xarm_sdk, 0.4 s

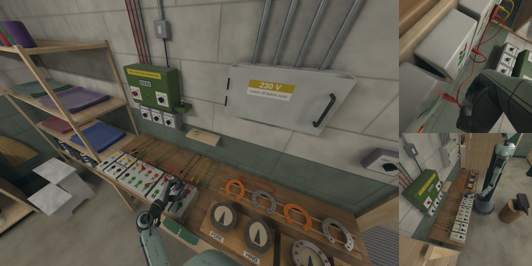R 339 -408 110, -63 -76 -17, 77 -63 -1, 11, tips 22 35 129, 24 78 131, 8 53 89, -13 49 79. Base. Head -62 38. Camera 71 -77 839, 37 -70 -62, -88 -47 0
arm.set_servo_cartesian([339.2, -407.8, 109.8, -178.3, 79.9, 52.3])
arm.set_gripper_position(79)
arm.move_thumb(22.2, 35.4, 128.8)
arm.move_index(23.5, 77.7, 130.6)
arm.move_middle(7.7, 52.6, 88.6)
arm.move_ring(-13.3, 48.5, 78.8)
base.move(0.0, 0.0, 0.0)
head.move(-62.0, 38.0)

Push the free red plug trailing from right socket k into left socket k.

arm.set_servo_cartesian([379.3, -388.5, 158.6, -180.8, 71.2, 49.5])
arm.set_gripper_position(80)
arm.move_thumb(22.2, 35.2, 128.8)
arm.move_index(23.2, 76.9, 130.9)
arm.move_middle(7.4, 52.8, 88.9)
arm.move_ring(-13.3, 48.5, 79.7)
base.move(0.1, 0.0, 0.0)
